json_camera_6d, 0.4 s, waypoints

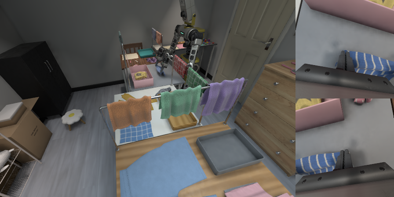R 114 -461 1690, -32 79 52, -24 -60 76, 2. L 167 -338 1540, -33 78 53, -24 -62 75, 2. Base. Camera 1583, -6 -77 -64
{"right": {"position": [0.114, -0.461, 1.690], "rotation": [-0.918, -0.118, -0.379, -0.237, -0.603, 0.762], "gripper": 0.002}, "left": {"position": [0.167, -0.338, 1.540], "rotation": [-0.914, -0.113, -0.390, -0.244, -0.615, 0.750], "gripper": 0.002}, "base": [0.000, 0.000, 0.000]}

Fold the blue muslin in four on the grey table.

{"right": {"position": [0.141, -0.486, 1.679], "rotation": [-0.881, -0.202, -0.429, -0.230, -0.609, 0.759], "gripper": 0.002}, "left": {"position": [0.190, -0.360, 1.527], "rotation": [-0.880, -0.205, -0.429, -0.227, -0.611, 0.758], "gripper": 0.003}, "base": [0.000, 0.000, -0.001]}
